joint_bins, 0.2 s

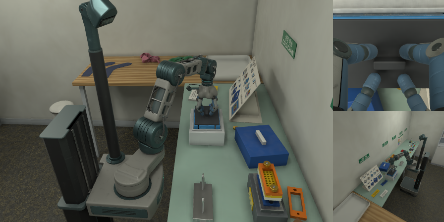R joints -68 11 27 82 2 71 9, 364 515 999, 1 -1 -100, 70 71 0, 50, tips 0 -35 158, 35 0 157, 0 34 157, -31 0 157. Torso joints 592. Base. Camera 344 -796 1789, -13 85 -52, 99 12 -5

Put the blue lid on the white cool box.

129 126 125 120 130 138 127 39 128 132 126 122 128 126 128 123 126 133 128 126 128 128 128 128
